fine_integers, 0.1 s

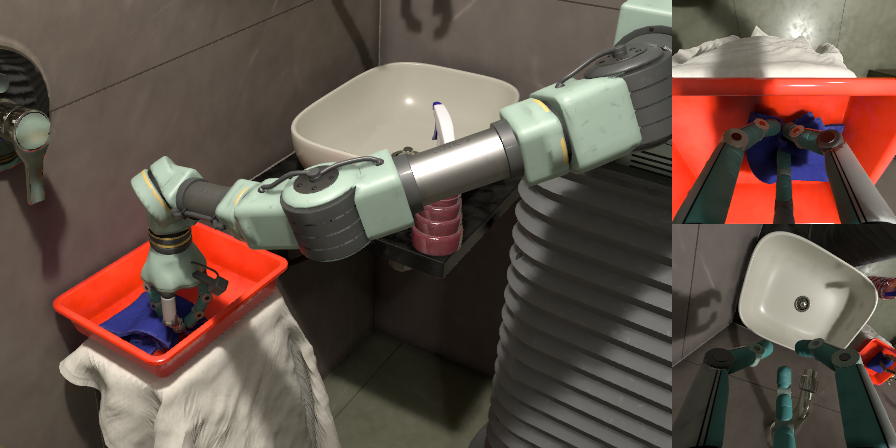R 591 -198 1166, 0 0 -100, 0 100 0, 30, tips 0 -23 147, 20 12 147, -20 12 147. L 567 490 724, 6 0 -100, -53 85 -3, 18, tips 0 7 146, 11 -7 148, -28 -16 147. Camera -185 1056 1482, 52 -66 -54, -79 -61 -1
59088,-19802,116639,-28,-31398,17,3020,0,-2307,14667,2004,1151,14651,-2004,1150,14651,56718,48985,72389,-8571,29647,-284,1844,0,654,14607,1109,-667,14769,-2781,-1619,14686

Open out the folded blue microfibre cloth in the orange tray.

59104,-19825,116633,-29,-31409,-1,3041,0,-2289,14696,2000,1196,14716,-2000,1195,14716,57360,49102,74571,-8577,29661,-279,353,0,410,14494,379,-233,14419,-2753,-1582,14665
